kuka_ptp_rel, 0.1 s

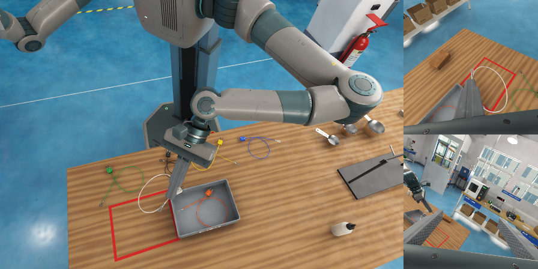R joints 54 27 -8 115 -93 75 -26, 627 -106 473, 39 91 -13, 89 -34 32, 128. L joints 85 73 -91 134 -136 72 75, 596 372 177, 68 5 -74, 8 -100 1, 0. Torso joints 739. Camera 734 506 780, -48 -23 -85, -52 85 6

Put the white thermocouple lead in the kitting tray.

L: PTP_REL {A1 -0.03, A2 2.80, A3 -0.08, A4 -1.12, A5 3.58, A6 -4.92, A7 -7.52}
L: GRIP(0.1)
